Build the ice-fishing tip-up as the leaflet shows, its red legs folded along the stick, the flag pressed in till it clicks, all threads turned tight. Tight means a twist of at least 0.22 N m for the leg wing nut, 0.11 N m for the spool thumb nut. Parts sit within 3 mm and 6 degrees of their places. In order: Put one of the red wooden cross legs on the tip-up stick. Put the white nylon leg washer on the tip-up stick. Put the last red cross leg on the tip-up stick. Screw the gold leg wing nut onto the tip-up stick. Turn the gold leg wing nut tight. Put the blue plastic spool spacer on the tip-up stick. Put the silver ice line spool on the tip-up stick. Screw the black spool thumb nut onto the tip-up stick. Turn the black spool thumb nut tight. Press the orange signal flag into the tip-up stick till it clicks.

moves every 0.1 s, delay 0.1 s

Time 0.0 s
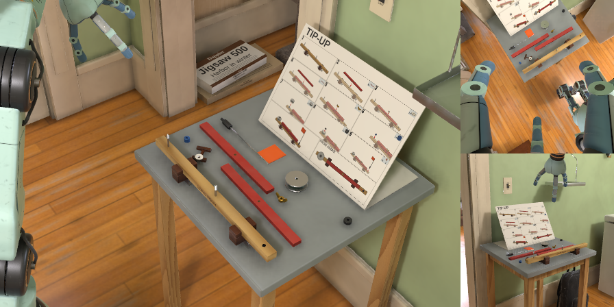C542 R438708570548587506461527412142t500418647i571541647m429541647e409666480

hold
B502502500
B507508500
B514515500
B520522500
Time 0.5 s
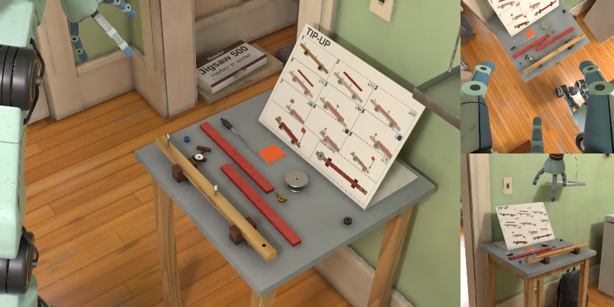C542 R439708572548587506461528412142t500418647i571541647m429541647e410666482

B524528500
B528531500
B529531500
B528530500
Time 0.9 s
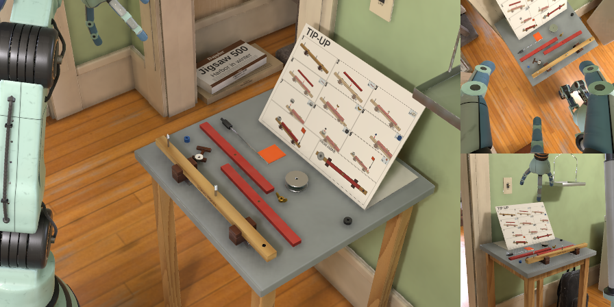C542 R446708590548587506461527412142t500418647i571541647m429541647e418666500

B525528499
B520523499
B514517500
B508509500
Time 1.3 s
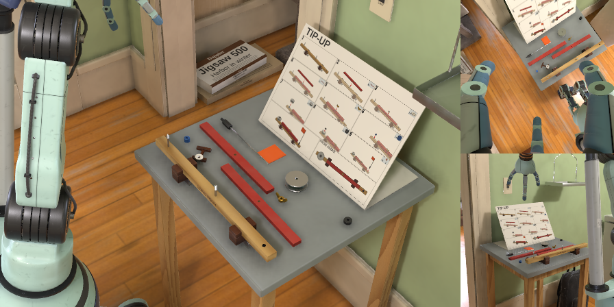C542 R452708603548587505461527412142t500418647i571541647m429541647e422666511

hold
hold
hold
hold
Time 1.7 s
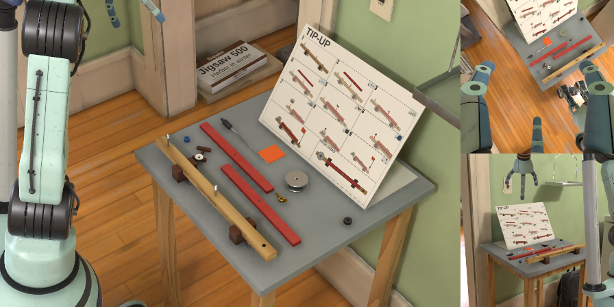C542 R452708603548587506461527412142t500418647i571541647m429541647e423666514

hold
hold
hold
R507507495501504500500t500511500i491495500m509495500
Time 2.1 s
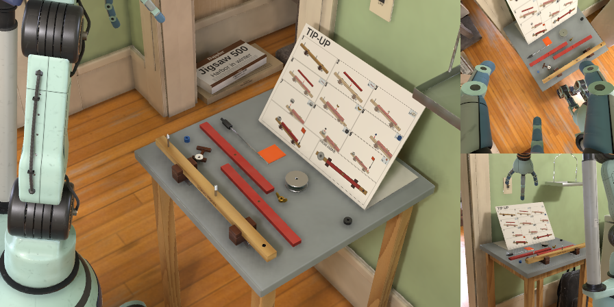C542 R452708604548587506461527412142t500418647i571541647m429541647e423666514

R515515489502509500500t500512500i490494500m510494500
R522521483502513501500t500511500i490495500m510495500
R526525480503515501500t500507499i491495499m509495499
R528528479503517502500t500506500i491495500m509495500
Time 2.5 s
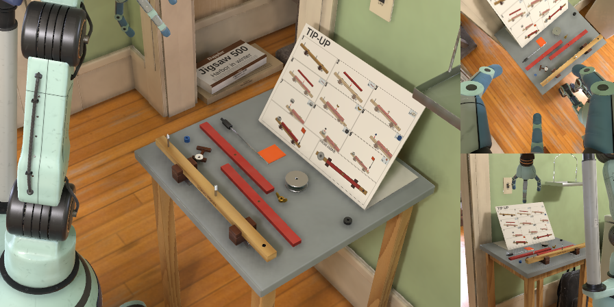C542 R460715598548588501448529420123t500430647i560535647m440535647e424666512

R529528479503517502500t500505500i491494500m509494500
R529528479503517502500t500506500i490494500m510494500
R529528478504517502500t500507500i490494500m510494500
R529528479504517502500t500508500i490494500m510495500
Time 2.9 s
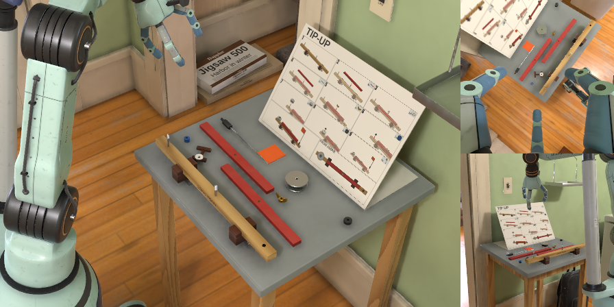C542 R473728588544589493428531438101t500438647i549528647m451528647e426666508

R529528479503516503500t500508500i490494500m510494500
R529529478503516504500t500508500i490494500m510494500
R529528478504516503500t500508500i490494500m510494500
R529528478504517503500t500508500i489494500m511494500
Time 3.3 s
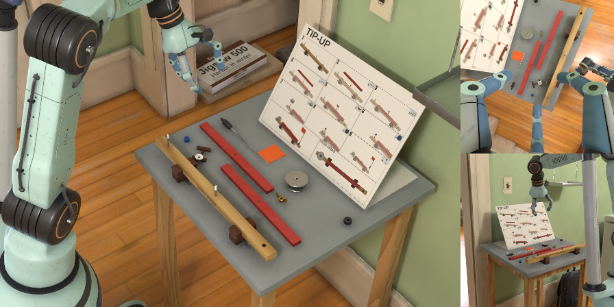C542 R485741578537592488413530460077t500447647i537521647m462522647e428666508

R529528478504517504500t500511500i495497500m505497500
R530528479504516504500t500512500i495497500m505497500
R529527479504515504500t500512500m503498500
R528528478505516505500t500502499i496498499m504498499
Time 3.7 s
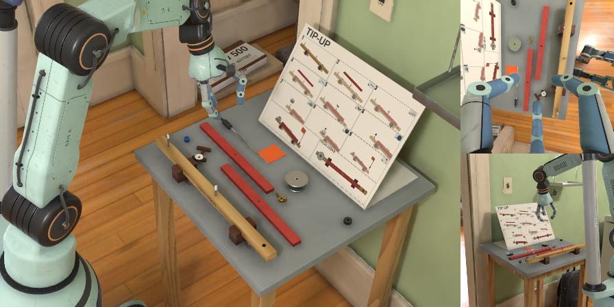C542 R498754569527595485404525485056t500460647i530517647m470517647e433668510

R529528478505516505500t500510497i485492495m515492495
R530528478505515505500t500504499i495497498m505497498
R529530478505515505500t500513497i488493495m512493495
R527532479506515505500t500499501i504502502m496502502
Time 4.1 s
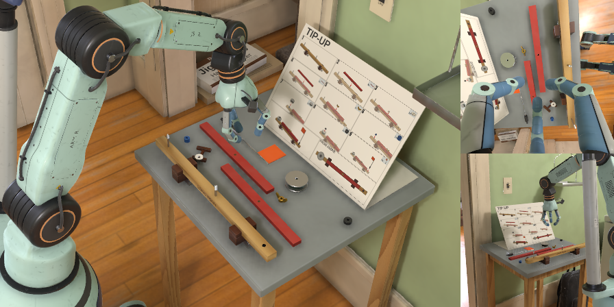C542 R511767559516598488402517510036t500468645i520512644m480512644e440671513

R524534482506515505500t500498502i508504503m492504503
R520537485506515506500
R516540488506515506500
R510540492506512504500
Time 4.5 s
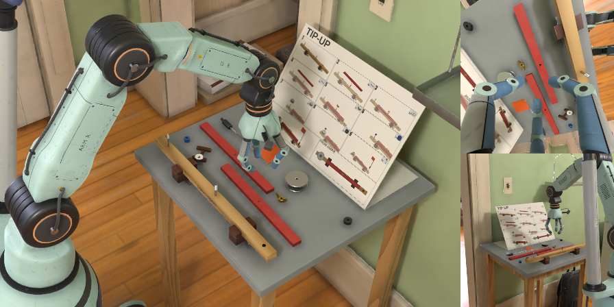C542 R521785551503600496407504537047t500468647i527515647m473515647e455679516

R504535496505509503500
R501525498
R500517500
R500508500500500500500
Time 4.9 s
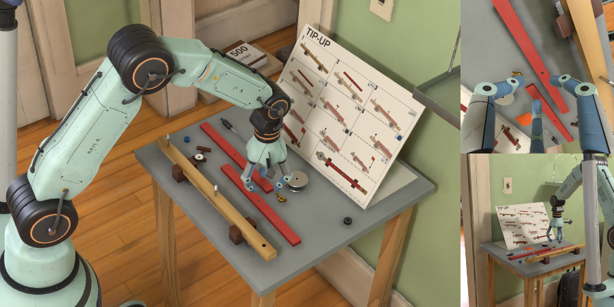C542 R522797550500600500410500544048t500467647i528515647m472516647e460683517

R500502500
hold
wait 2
R498511499
R496521497
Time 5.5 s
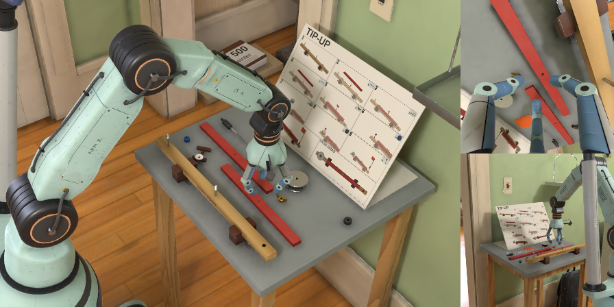C542 R522798550500600500410500544048t500467647i528515647m472516647e461683517

R496521497500501500500
R498515499
R499507500
hold
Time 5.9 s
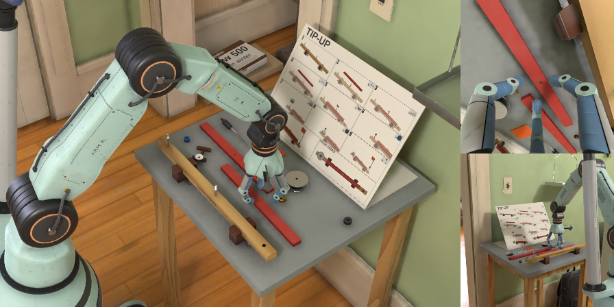C542 R521806549500600500411500545048t500467647i528515647m472516647e464686519

R500500500
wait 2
R500506500
R501512500
R501512500
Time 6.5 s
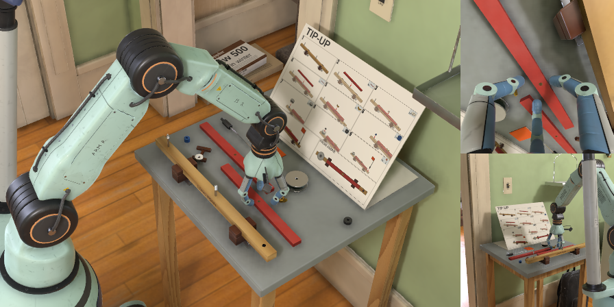C542 R521807549500600500411500545048t500467647i528515647m472516647e464687519

R500508500
hold
R500505500500499500500t500501500i500501500
Rm500501500
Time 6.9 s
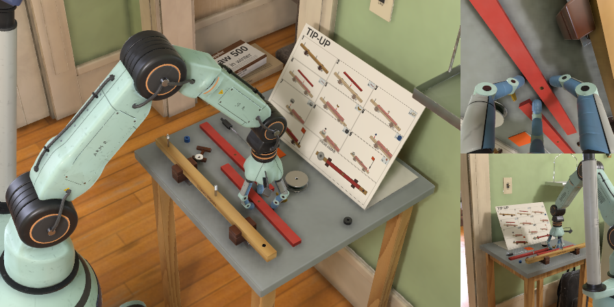C542 R521810549500600500411500545048t500467647i528516646m472515646e465688519

hold
hold
R499502500
R499499500t500505500i496498501m504498501
hold
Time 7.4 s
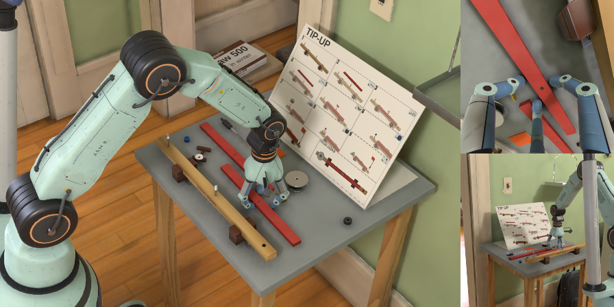C542 R521810549500600500410500544048t500468647i528516646m472516646e465688519

Rt500506500i496497500
Rt500505500i495497500m505497500
Rt500505500i495497500m506497500
Rt500505500i495497500m506497500
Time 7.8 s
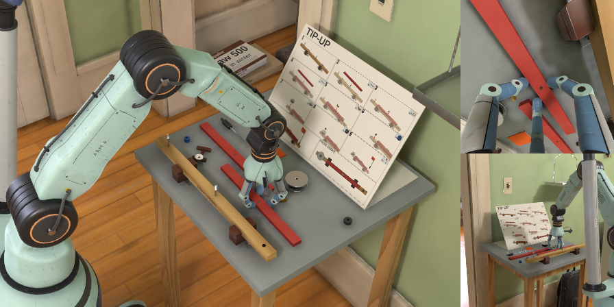C542 R521810549500600500410500544034t500476647i523513647m478513647e465688519

Rt500501500i499499500m506497500
Rm506496499
Rm507496499
Rm507496499
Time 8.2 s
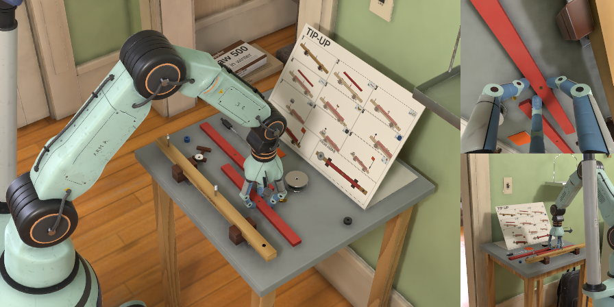C542 R521810549500600500410500544031t500477647i523513648m481510648e465688519

Rm507497499
Rm507497499
Rt500503499i495498498m505499498
Rt500504498i492497497m506498496
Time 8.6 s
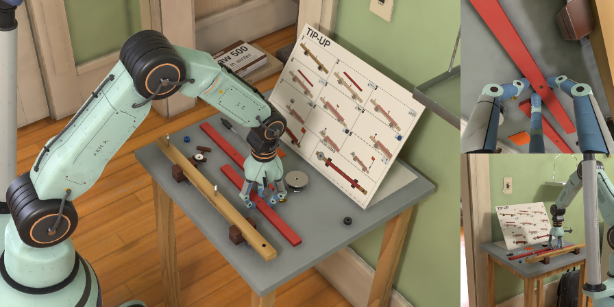C542 R521810549500600500410500544028t500477647i524513648m485507648e465688519

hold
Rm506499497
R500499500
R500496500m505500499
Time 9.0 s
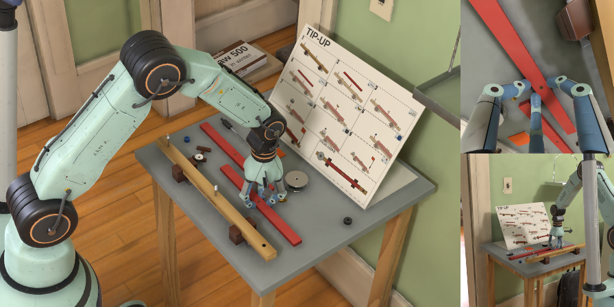C542 R521810549500600500410500544025t500479645i523513647m486505646e465688519

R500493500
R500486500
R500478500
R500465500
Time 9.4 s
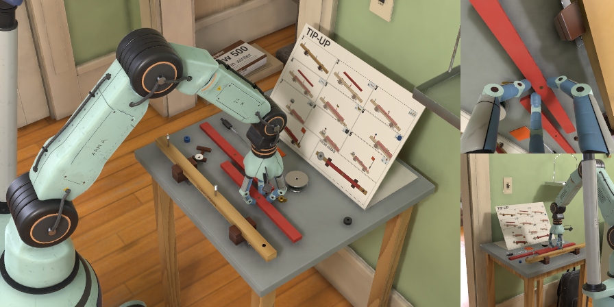C542 R521805549500600500410500544025t500480645i523513647m486505646e463686518

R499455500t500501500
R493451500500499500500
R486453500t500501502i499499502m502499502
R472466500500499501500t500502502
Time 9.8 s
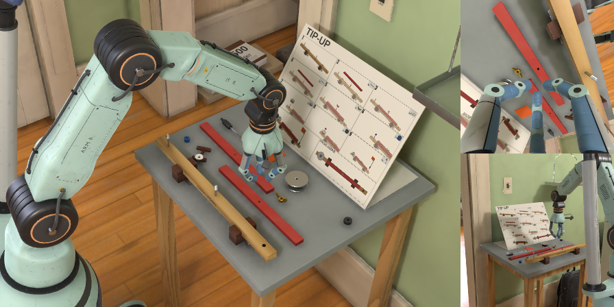C542 R518783549501600500410501544016t500481646i516510645m491505645e452676513

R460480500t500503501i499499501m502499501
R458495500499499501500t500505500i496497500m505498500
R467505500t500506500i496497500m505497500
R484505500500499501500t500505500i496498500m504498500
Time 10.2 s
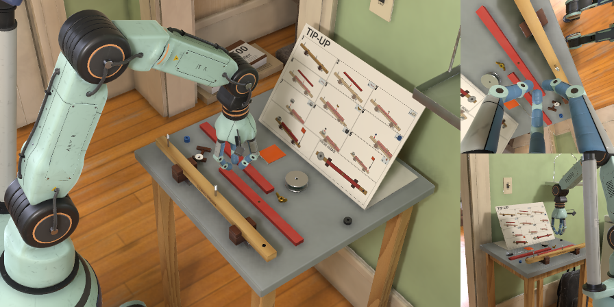C542 R503779549501600500409501542010t500485647i514508647m493504647e442671509

Rt500505500i496498500
Rt500505500i495498500
R502501500500500500500t500494500i503502500m489506500
R512505500t500486499i515508500m480511499
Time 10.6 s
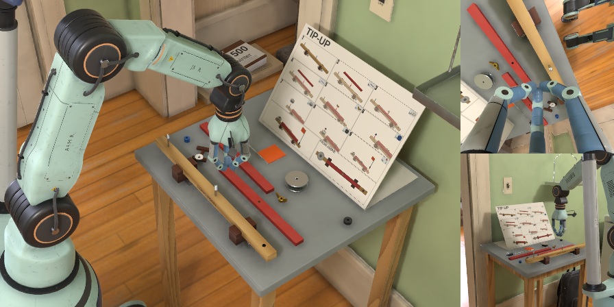C542 R500779549500600500409500542002t500490647i510506647m496503647e440670508

R523510500t500480499i518510499m478512499
R533516500t500484500i514508500
R537522500500499500500
R533531499
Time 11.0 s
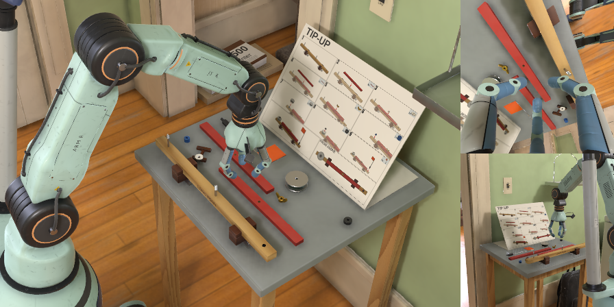C542 R512785549500600500409500542043t500470647i526515646m475515646e447674511

R525538499500499499500
R514537500
R506534500
R501524500
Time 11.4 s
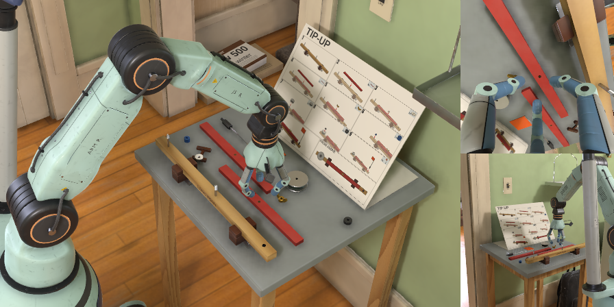C542 R521802549500600500409500541047t500468647i527516647m473516646e462684517

R500515500
hold
hold
R500500500
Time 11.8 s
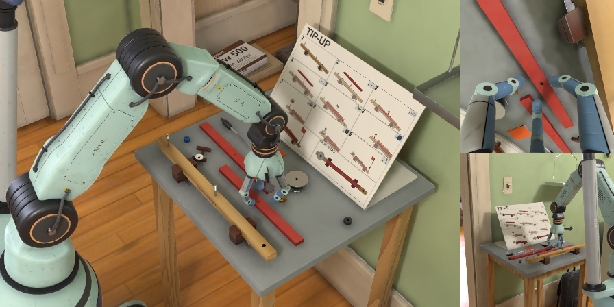C542 R521806549500600500409500541047t500468647i527516647m473516646e464686518

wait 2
R500501500
R500506499
R500511499
R500510500
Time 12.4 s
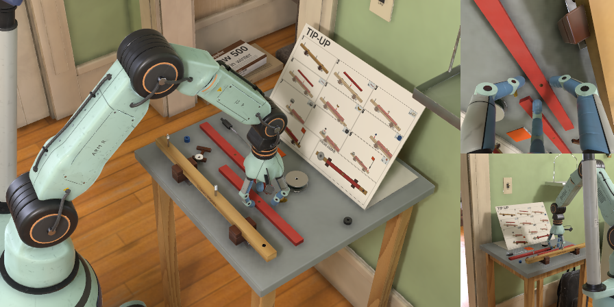C542 R521808549500600500409500541047t500468647i527516647m473516646e465687519

R500506500
R500503500
hold
Rt500505500i496497500m504498500
hold
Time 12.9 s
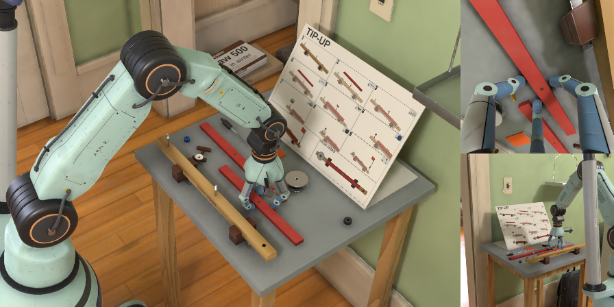C542 R521810549500600500409500541047t500468647i527516646m473516646e465688519

Rt500506500
Rt500506500i496498500m503498500
Rt500506500i496498500m503498500
Rt500506500i496498500m503498501
